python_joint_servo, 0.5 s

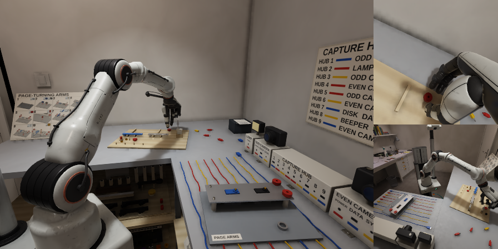R joints -24 37 66 -3 48 -27, 752 358 62, -2 0 -100, 83 55 -2, 34, tips 21 39 176, 34 94 178, 9 94 178, -14 57 94, -30 55 84. Torso joints 333. Base. Camera -17 -500 380, 71 65 -27, 67 -74 0
arm.servo_j([-0.419, 0.645, 1.155, -0.060, 0.844, -0.474])
arm.gripper.move(0.034)
arm.move_thumb(0.021, 0.039, 0.176)
arm.move_index(0.034, 0.094, 0.178)
arm.move_middle(0.009, 0.094, 0.178)
arm.move_ring(-0.014, 0.057, 0.094)
arm.move_little(-0.030, 0.055, 0.084)
torso.move(0.333)
base.move(0.000, 0.000, 0.000)

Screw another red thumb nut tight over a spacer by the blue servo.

arm.servo_j([-0.417, 0.642, 1.168, -0.046, 0.819, -0.473])
arm.move_index(0.034, 0.093, 0.178)
